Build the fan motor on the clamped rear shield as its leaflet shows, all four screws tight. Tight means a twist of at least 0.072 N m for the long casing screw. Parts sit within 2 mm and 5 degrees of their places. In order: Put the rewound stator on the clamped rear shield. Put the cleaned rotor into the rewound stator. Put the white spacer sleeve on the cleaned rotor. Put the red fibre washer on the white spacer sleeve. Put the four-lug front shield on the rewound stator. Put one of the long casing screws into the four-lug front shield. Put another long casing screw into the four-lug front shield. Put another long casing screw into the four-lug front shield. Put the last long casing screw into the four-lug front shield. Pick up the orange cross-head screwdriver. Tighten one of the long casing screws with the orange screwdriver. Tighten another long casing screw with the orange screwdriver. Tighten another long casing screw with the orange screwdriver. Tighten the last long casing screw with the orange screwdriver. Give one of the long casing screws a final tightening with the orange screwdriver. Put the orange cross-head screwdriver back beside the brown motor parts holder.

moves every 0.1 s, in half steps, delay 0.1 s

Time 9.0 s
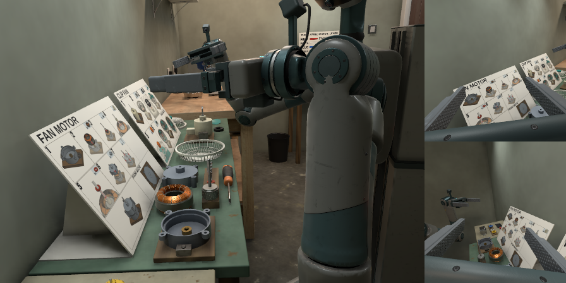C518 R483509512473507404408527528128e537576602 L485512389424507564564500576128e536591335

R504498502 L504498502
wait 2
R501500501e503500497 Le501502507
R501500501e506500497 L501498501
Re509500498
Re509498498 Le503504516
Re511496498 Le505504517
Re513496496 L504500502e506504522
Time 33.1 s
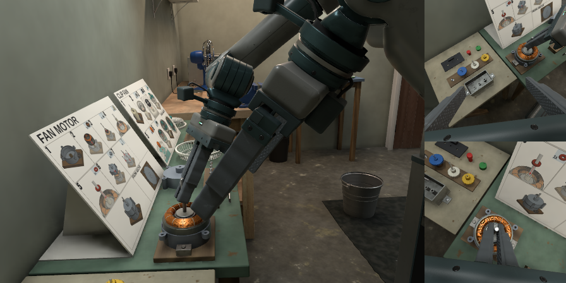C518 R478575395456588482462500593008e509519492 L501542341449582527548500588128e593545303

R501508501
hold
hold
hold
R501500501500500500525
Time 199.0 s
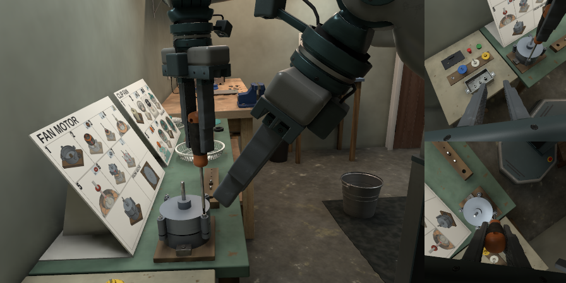C518 R491543384500600500561500421032e486463468 L501543340450582527547500588035e596537290

R501504501500644500500
R501504501500650500500
R501504501500652500500
R501504504500654500500
R501504504499654501500
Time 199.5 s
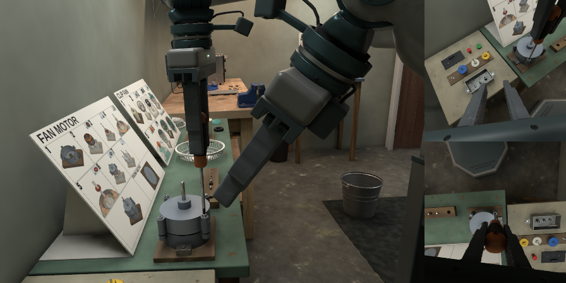C518 R491543384500600501467500405032e486465468 L501543340450582527547500588035e596538290

R501504504499654501500
R501504504499652501500
R501504504500652500500
R501504504500652500500
R501504504500654500500
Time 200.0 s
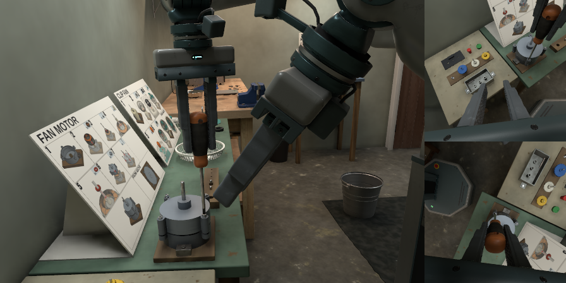C518 R491543384500600500402500483032e486468469 L501543340450582527547500588035e596538290

R501504504500654500500
R501504504500654500500
R501504504500652500500
R503504503500652500500
R503504503500652500500
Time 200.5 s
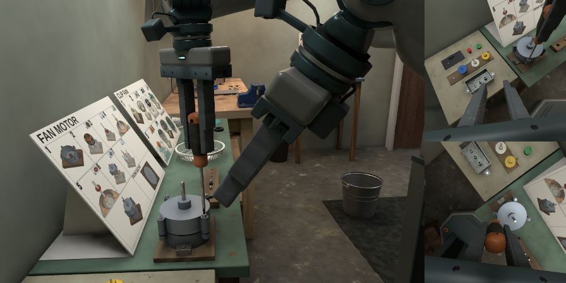C518 R490543384500600500437500578032e487473469 L501543340450582527547500588035e596538290

R503504503500654500500
R503504503500654500500
R503504503499654501500
R503504503499652501500
R503504503499650501500
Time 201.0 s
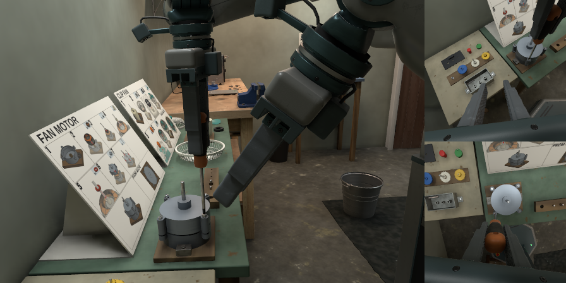C518 R490544384500600501537500593032e488478469 L501543340450582527547500588035e596538290

R503504503499614499500
R503504503499568499500
hold
R503504503500510500500
hold
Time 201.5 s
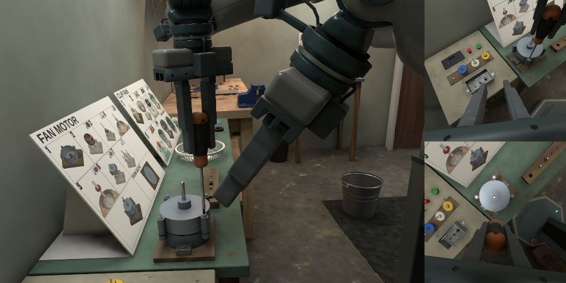C518 R490544384500600500583500555032e489483469 L501543340450582527547500588035e596538290

hold
hold
R501496504499496499500
R501488504499482499500
R501488504499444499500
R503488503500402500500
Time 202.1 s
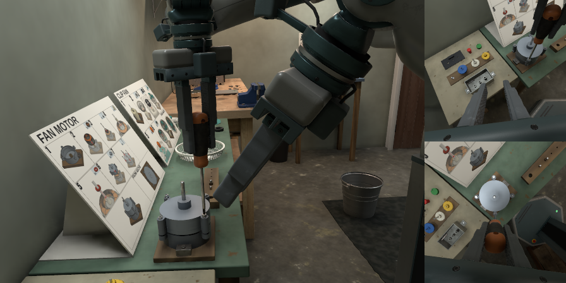C518 R490543385500600500582500557032e489483469 L501543340450582527547500588035e596538290

R503494503500370500500
R501496501499354501500
R501498501499350501500
R501498501500350500500
R501498501500350500500e494468497
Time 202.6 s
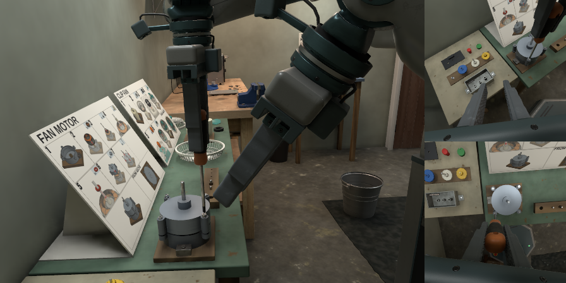C518 R490542384500600500513500599032e488478469 L501543340450582527547500588035e596538290

R501498501500350500500
R501498501499350499500
R503498503499350499500
R503498503500350500500
R503498503500350500500
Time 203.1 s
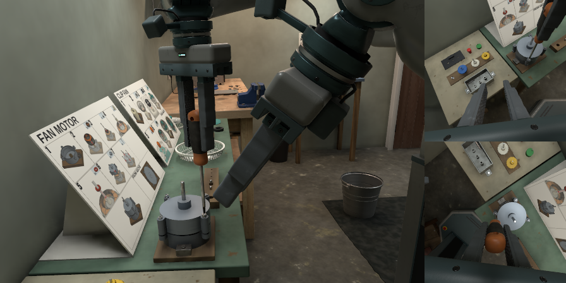C518 R491542384500600500420500560032e487472469 L501543340450582527547500588035e596537290

R501498501500350500500
R503498503500350500500
R503498503500350500500
R503496503500350500500
R503498503500350500500
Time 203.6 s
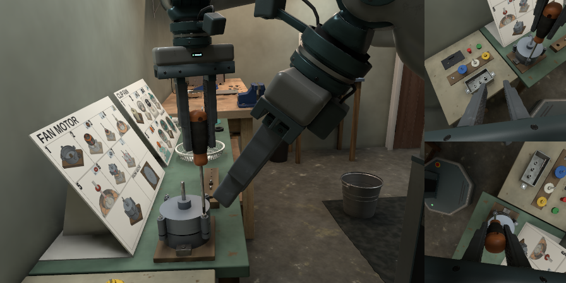C518 R491543384500600500408500460032e486468469 L501543340450582527547500588035e596537290

R503498503500350500500
R503498503500350500500
R501498501500350500500
R503498503500350500500
R503498503500350500500
